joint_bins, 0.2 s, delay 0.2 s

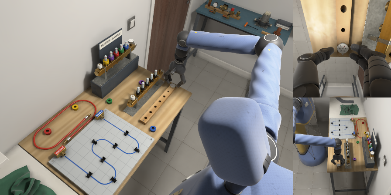R joints 113 67 -128 95 -73 7 104, 697 -633 70, -1 0 -100, 98 20 -1, 48, tips 0 -36 176, 15 35 178, -15 35 178. Torso joints 735. Camera 84 301 1118, 45 -49 -75, -67 -74 9

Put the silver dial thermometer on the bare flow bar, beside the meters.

128 128 128 128 128 128 128 81 128 128 128 128 128 128 128 128 128 128
